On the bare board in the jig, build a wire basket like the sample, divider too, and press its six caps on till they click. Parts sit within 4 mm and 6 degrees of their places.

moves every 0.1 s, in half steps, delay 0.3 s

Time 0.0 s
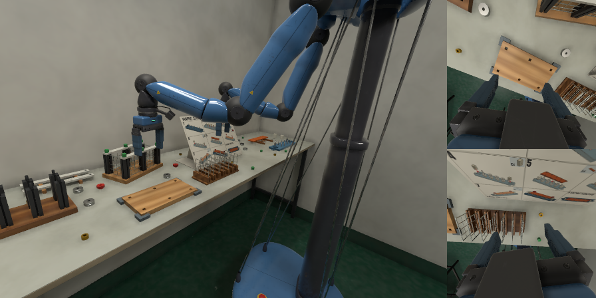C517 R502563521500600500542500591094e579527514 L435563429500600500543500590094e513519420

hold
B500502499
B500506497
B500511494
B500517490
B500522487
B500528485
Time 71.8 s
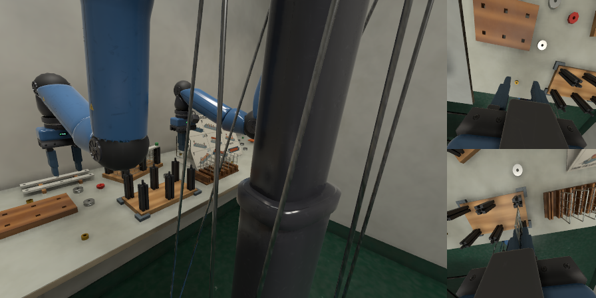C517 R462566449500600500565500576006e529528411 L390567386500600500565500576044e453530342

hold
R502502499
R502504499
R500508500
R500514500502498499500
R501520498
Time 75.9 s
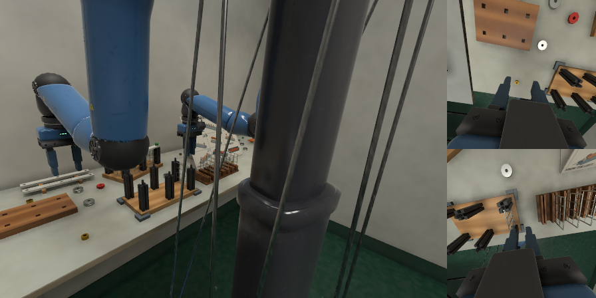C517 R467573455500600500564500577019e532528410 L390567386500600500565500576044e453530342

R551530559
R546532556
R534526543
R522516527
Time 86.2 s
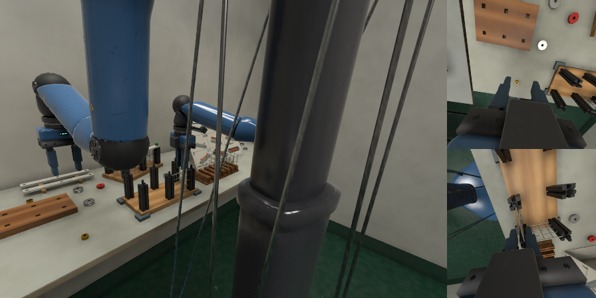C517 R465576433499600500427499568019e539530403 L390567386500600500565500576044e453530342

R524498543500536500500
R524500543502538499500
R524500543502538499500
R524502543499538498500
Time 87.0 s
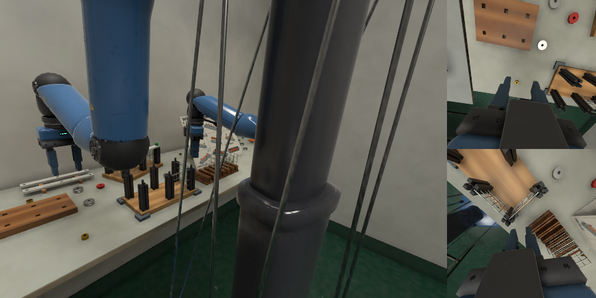C517 R474572450499600500469500595019e539530406 L390567386500600500565500576044e453530342

R524510545502538499500
R524510545502538499500
R524512543500538500500
R524512543500538500500
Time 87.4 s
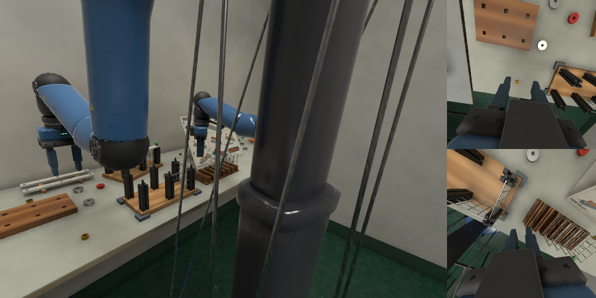C517 R479575461499600499501501600019e538529408 L390567386500600500565500576044e453530342

R523512546502538499500
R524512545502538499500
R524512543500536500500
R522510542500536500500
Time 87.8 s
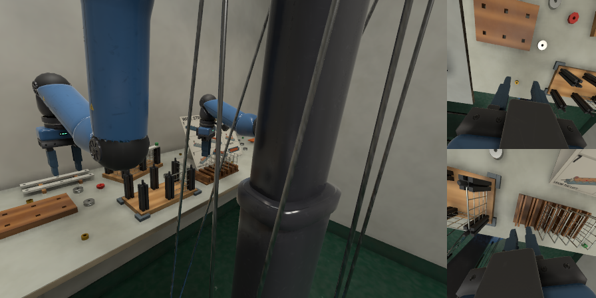C517 R485578471499600500530500595019e538529411 L390567386500600500565500576044e453530342

R521510540500534500500
R516508529500526500500
R511504518502516499500
R506500509
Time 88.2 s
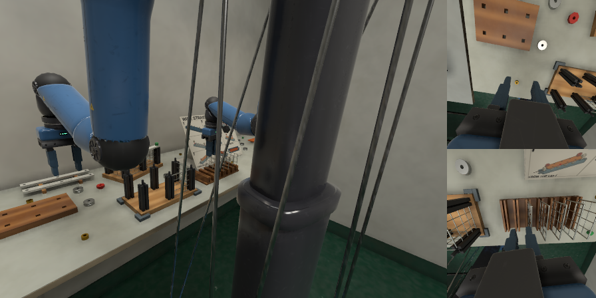C517 R490580481499600500556500583019e536528415 L390567386500600500565500576044e453530342

R501500502500502500500
hold
hold
hold
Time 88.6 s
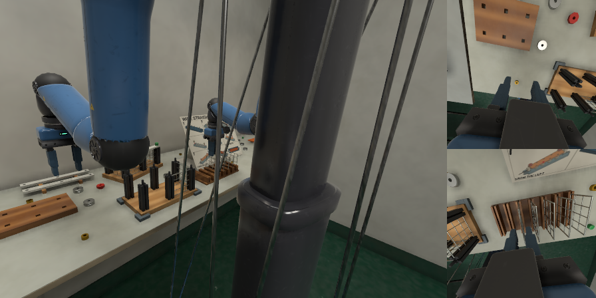C517 R492581484500600500564500577019e536528417 L390567386500600500565500576044e453530342

R502508499
R502520499
R500536500
R500550500
R501554502499500498500
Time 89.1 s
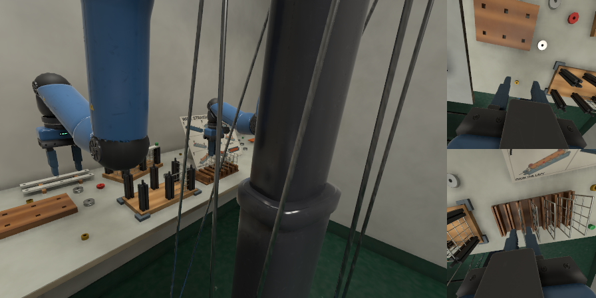C517 R492582484499600500564500577019e536528417 L390567386500600500565500576044e453530342

R501550502
R500536500
R500522500500500500481
R500510500
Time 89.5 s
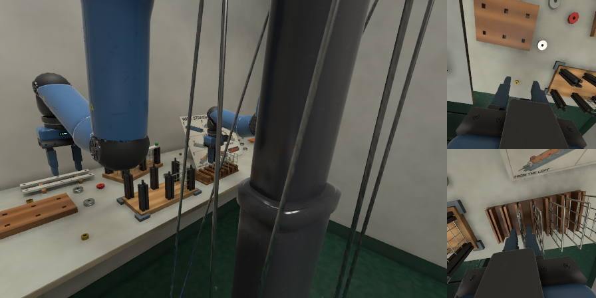C517 R492591484500600500564500577019e535528418 L390567386500600500565500576044e453530342

hold
hold
R500500500
hold
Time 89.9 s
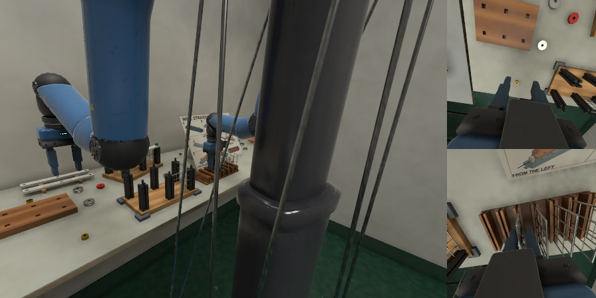C517 R492598485501600499564500577017e535527419 L390567386500600500565500576044e453530342

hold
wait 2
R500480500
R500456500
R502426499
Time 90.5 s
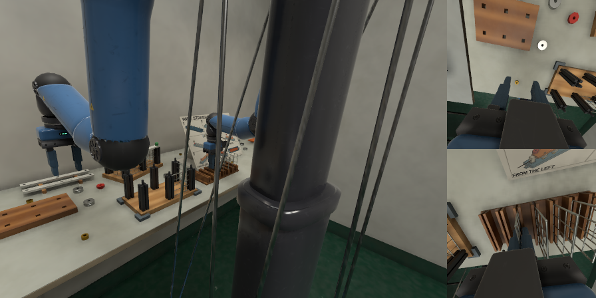C517 R492598485501600500564500577006e535527418 L390567386500600500565500576044e453530342

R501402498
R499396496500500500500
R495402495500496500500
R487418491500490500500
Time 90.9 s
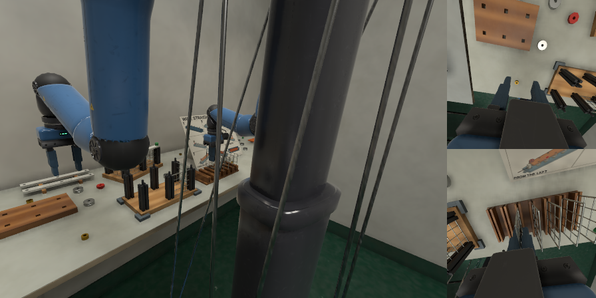C517 R492586485500600500564500577007e536528418 L390567386500600499565500576044e453530342

R480438487498482499500
R472462481498474499500
R466480474500468500500
R463492469500464500500
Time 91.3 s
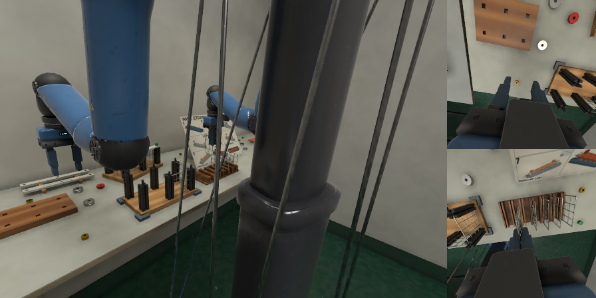C517 R491568483500600501561500579006e535527418 L390567386500600500565500576044e453530342

R461498469500462500500
R459500470500462500500
R459500470500462500500
R459498470498462501500
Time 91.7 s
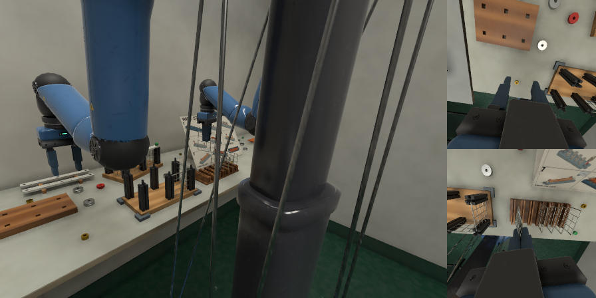C517 R482562477501600500538500593006e532527419 L390567386500600499565500576044e453530342

R459498470498462501500
R458500468501462502500
R458500468501462502500
R460498467500462500500
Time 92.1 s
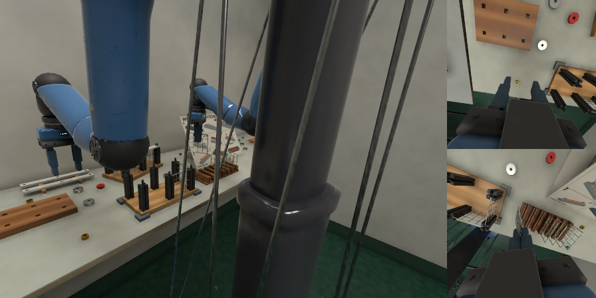C517 R473562470501600500509500600006e529527418 L390567386500600499565500576044e453530342

R461498469500462500500
R461500469500462500500
R459500470498462501500
R459500470498462501500
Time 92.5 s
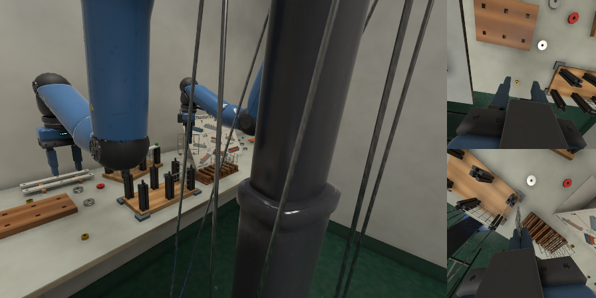C517 R464562463500600501480500598006e526526417 L390567386500600499565500576044e453530342

R461500469500462500500
R461498469501462502500
R461498469500464500500
R464500472500468500500
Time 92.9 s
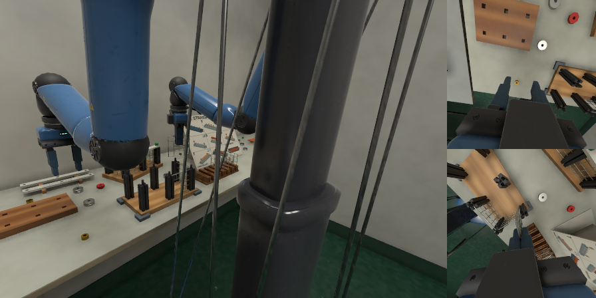C517 R455562456501600500452500588006e521525416 L390567386500600499565500576044e453530342

R469504477500472500500
R477506483500478500500
R484508488500484500500
R492510492501490502500
